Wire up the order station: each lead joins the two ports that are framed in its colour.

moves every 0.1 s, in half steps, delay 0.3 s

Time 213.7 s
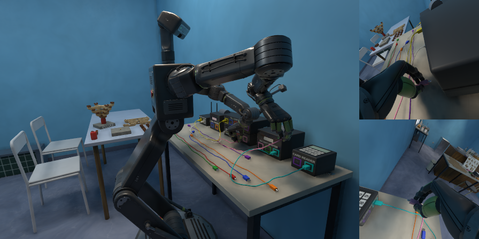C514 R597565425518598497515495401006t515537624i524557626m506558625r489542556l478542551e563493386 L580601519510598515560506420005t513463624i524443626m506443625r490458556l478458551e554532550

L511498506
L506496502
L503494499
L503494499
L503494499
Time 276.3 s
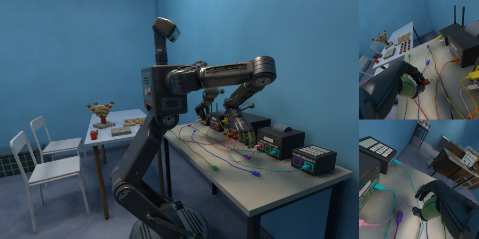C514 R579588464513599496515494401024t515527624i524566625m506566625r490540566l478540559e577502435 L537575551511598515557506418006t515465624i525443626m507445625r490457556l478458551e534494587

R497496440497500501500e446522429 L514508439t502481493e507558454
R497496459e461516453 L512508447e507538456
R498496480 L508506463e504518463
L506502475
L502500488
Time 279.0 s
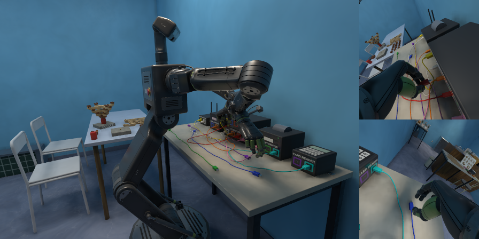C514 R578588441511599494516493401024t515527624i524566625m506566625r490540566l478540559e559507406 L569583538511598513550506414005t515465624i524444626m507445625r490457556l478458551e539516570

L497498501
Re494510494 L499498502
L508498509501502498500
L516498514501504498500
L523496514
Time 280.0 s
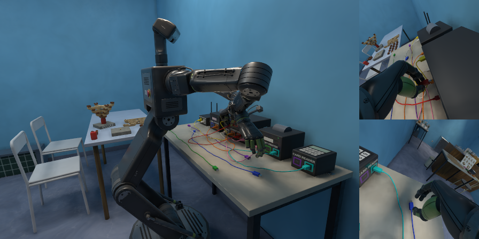C514 R578588441511599494516493401024t515527624i524566625m506566625r490540566l478540559e559508405 L575583542512598513548506413006t515465625i524444626m507445626r490457556l478458551e539517570

L503494499t502479492i497512495m499510495
L503494499t503476491i497513495m499511494
L504496501t503474490i497515494m498512494
L503496503t503473489m498513494
L504498506
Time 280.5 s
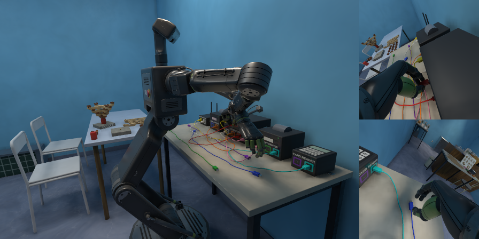C514 R578588441511599494516493401024t515527624i524566625m506566625r490540566l478540559e559508405 L577583542512598513548506413006t515465625i524443626m507445625r490457556l478458551e539518569

L506498506
hold
hold
hold
L508496503
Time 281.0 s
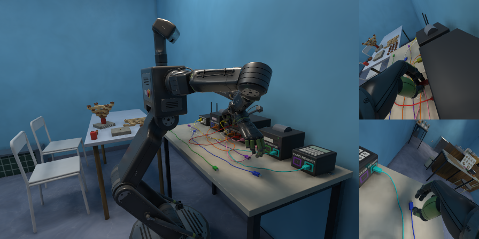C514 R578588441511599494516493401024t515527624i524566625m506566625r490540566l478540559e559508405 L577583542512598513548506413005t513465624i525444626m505445626r490457556l478458551e539518569

L511494504
L514494503
L518494504
L520496505
L521496505
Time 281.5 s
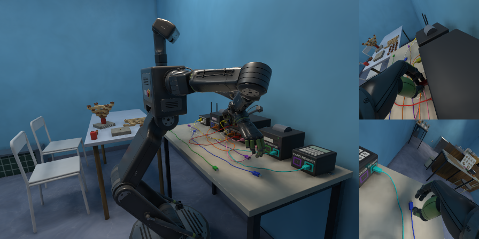C514 R578588441511599494516493401024t515527624i524566625m506566625r490540566l478540559e559508405 L578582542511598513548506413005t513465624i525443626m505446626r490457556l478458551e539518568

L520496509
L519498513e499504502
L519498513
L515498511
hold
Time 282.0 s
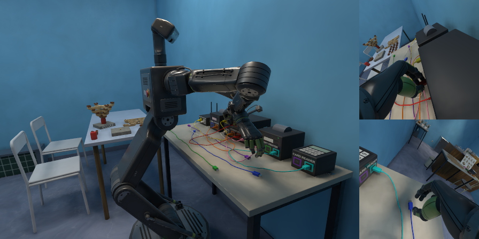C514 R577588441511599494516493401024t515527624i524566625m506566625r490540566l478540559e559508405 L579582542511599513548506413005t514464624i525442627m504445626r490457556l478458551e539518567

hold
hold
R501500503500506500500t500499500i500501500m500501500 L505498504501500498500t505477490i496514494m501512493r499500501l500500501
R501502504500514500500 L496498501t503489496i498505497m501504497r500502503l500500503
R498504506500520500500 L496498501500500500500t502503499i499495499m501493499r500502506l501502506e499488502
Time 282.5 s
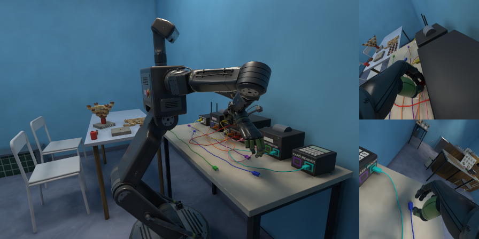C514 R578588441511599494515493401024t515527624i524566625m506566625r490540566l478540559e559508405 L579582542511599513548506413005t513464624i525443626m504445626r490457556l478458551e539518567

R494502504501526498500 L496496501t501508500i500492499m501489500r500502509l501502507
R491502501501528498500 L494488500t501509500i500491499m501489500
R490502503503528499500 L488478498t501508501i500494500l501501503
R492502504503528499500 L477470494t500503500i500498500m500498500r500500502e500468506
R492502504501528498500 L462468493501496498500e501458509
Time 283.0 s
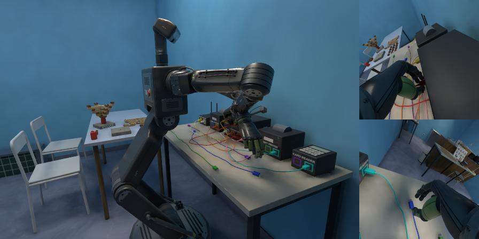C514 R578589442511599493498493400026t515526624i524567625m506567625r490540566l478540559e561509408 L579582542510599513548507413016t515468624i524437625m506437625r490460563l478460557e539517568

R493502502501528498500e504502508 L437476500501488498500t500499500m500501500l500500501e498468525
R495502503501528498500 L415486509498480499500t500501500m500500501e495484540
R494502504501528498500 L421492528498474499500i500499500e489494558
R492502504501528498500 L435496550498468499500e487498563
R492504504503526499500 L443500567497466501500m500500499e479474569
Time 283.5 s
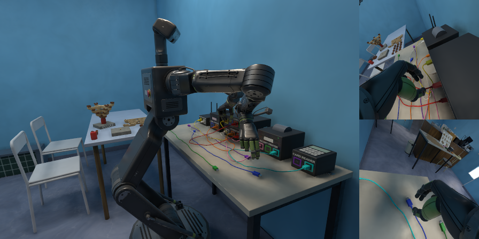C514 R576590442510599491471494404026t515526624i524567625m506567625r490540566l478540559e563510410 L568576541511598514553506416024t515473624i524434625m506433625r490460566l479461560e539510572

R494504504503526497500 L447500577496466501500m500500499e476448566
R494504500501528498500 L442498578498464499500t500499500e467438567
R495500503501528498500 L441492575498466499500e462452569
R493504502501528498500 L435500573498468499500
R493502502503528499500 L431500572498470499500
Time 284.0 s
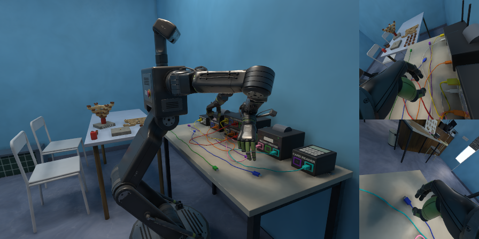C514 R575591443509599490447496415026t515526624i524567625m506567625r490540566l478540559e563511410 L551575557508599515576504435026t515474624i524433625m506433625r490460566l479461560e534503590

R493502502503528499500 L427510566498470499500
R492502504501528498500 L426524562498470499500
R495504503501528498500 L433544555498470499500
R495504503501526498500 L442558548498470499500
R495502503503524499500 L451560538498474499500
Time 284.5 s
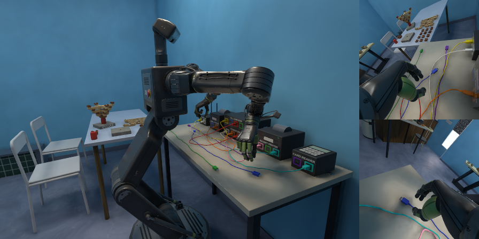C514 R574593443508599488426498432026t515526624i524567625m506567625r490540566l478540559e563511410 L533577577505599515592502461025t515473624i524433625m506433625r490460566l479461560e521497611

R493502502503522499500 L462556531498480499500
R496500501501516498500 L471544522500486500500
R496500501500510500500 L480532514500490500500
R497500501500506500500 L491516508
R498498499
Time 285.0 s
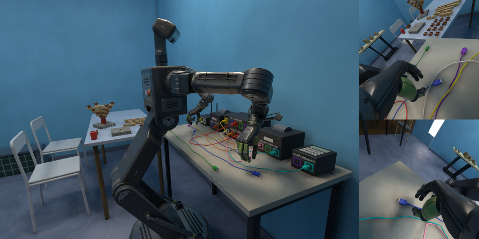C514 R573594444506599488413499451026t515526624i524567625m506567625r490540566l478540559e562513408 L520592588502599514599501484025t515473624i524433625m506433625r490460566l479461560e508505625

L497498501
hold
R497498501 L497498501501498498500t500503500i500498500m500498500
L502506511
L506514525500496500500
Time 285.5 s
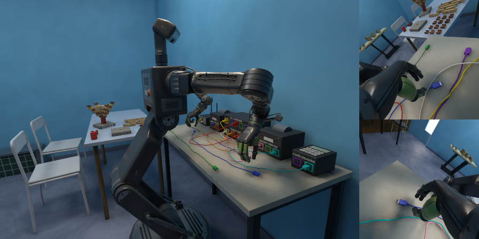C514 R573594444506599488411499455026t515526624i524567625m506567625r490540566l478540559e561513408 L518595589501599514599501487025t515473624i524433625m506433625r490460566l479461560e506508626

L510522539500492500500
L514530547498490499500
L511534537498492499500
L504532525501494498500
L501530509
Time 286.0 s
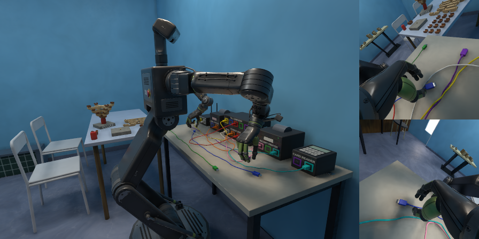C514 R572594444506599488411499455026t515526624i524567625m506567625r490540566l478540559e561513408 L520599595501599514600500492030t515476624i524431625m506431625r490460566l479461560e504509628

L497526495e501528498
L493516478e501534496
L489504465e504524495
L488500456
L486500453m500498501
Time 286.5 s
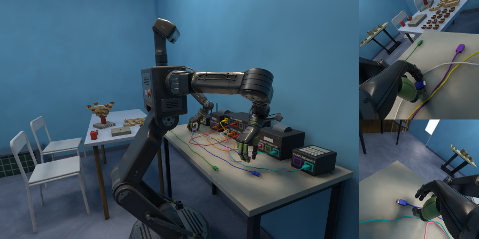C514 R572594444506599488411499454026t515526624i524567625m506567625r490540566l478540559e561513408 L521608599501599514600500495030t515476624i524431625m506431625r490460566l479461560e503515628

L487500458
L488500462m499497502
L489500469m499496502
L491500476m499495502
Lm500498500
